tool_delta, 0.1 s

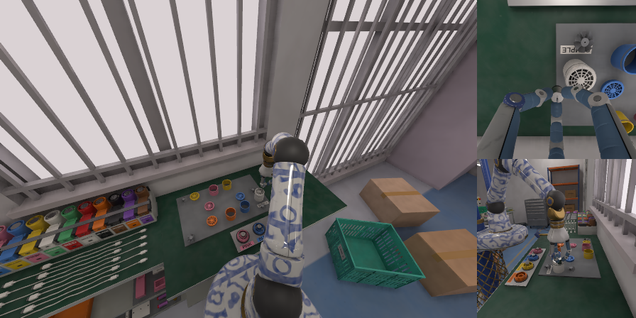R 157 696 625, 0 100 1, -99 -1 10, 15, tips 0 -15 146, 15 8 146, -12 7 146. Base. Camera 1549, 0 63 77, 100 0 0

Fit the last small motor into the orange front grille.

R539465497500501500485t500507497i491495495m509495495 B500500500
